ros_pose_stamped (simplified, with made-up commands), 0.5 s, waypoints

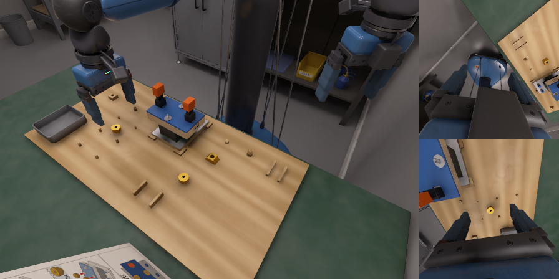R 374 -460 112, 1 -1 -100, 76 -65 1, 88. L 467 40 202, 0 0 -100, 0 -100 0, 94. Base. Camera 823 -280 481, -66 8 -74, 10 99 2
right_pose: {position: {x: 0.3738, y: -0.4604, z: 0.1116}, orientation: {x: 0.907, y: 0.421, z: 0.002, w: 0.005}}
right_gripper: {position: 0.0882}
left_pose: {position: {x: 0.4673, y: 0.0403, z: 0.2020}, orientation: {x: -1.000, y: 0.000, z: 0.000, w: 0.000}}
left_gripper: {position: 0.0940}
base: {forward: 0.0000, left: 0.0000, turn_left: 0.000}

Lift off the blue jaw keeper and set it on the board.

right_pose: {position: {x: 0.4224, y: -0.3748, z: 0.1216}, orientation: {x: 0.906, y: 0.423, z: 0.001, w: 0.003}}
left_pose: {position: {x: 0.4688, y: 0.0403, z: 0.2020}, orientation: {x: -1.000, y: 0.000, z: 0.000, w: 0.000}}
base: {forward: 0.0002, left: 0.0001, turn_left: 0.000}
